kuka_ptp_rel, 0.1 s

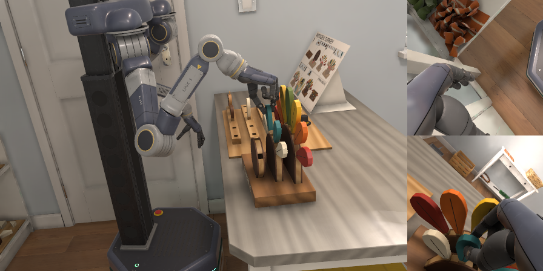R joints 59 42 -42 115 40 -93 -3, 488 -309 963, 18 -5 -98, 97 18 17, 2, tips 15 33 124, 16 54 126, 7 45 63, -10 43 55, -22 42 50. L joints -5 -44 36 94 38 -50 -44, 92 360 562, -42 0 -91, -91 0 42, 96, tips 15 12 123, 21 -106 124, 4 -106 125, -13 -107 122, -28 -104 102. Torso joints 520. Base. Camera 470 -1275 1310, -17 90 -40, 99 13 -11

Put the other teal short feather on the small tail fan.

R: PTP_REL {A1 0.06, A2 -0.22, A3 -0.07, A4 -0.02, A5 -0.12, A6 0.14, A7 -0.15}
R: GRIP(0.0)
